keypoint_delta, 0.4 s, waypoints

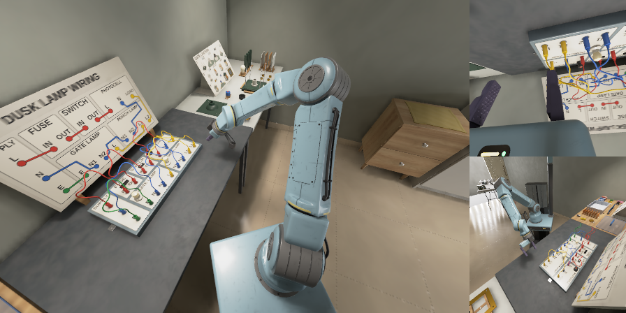R -119 540 572, -57 79 21, -33 1 -94, 72. Base. Camera 677, 0 76 65, 100 0 0

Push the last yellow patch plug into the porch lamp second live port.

R514473496515512492516511492 B500500500
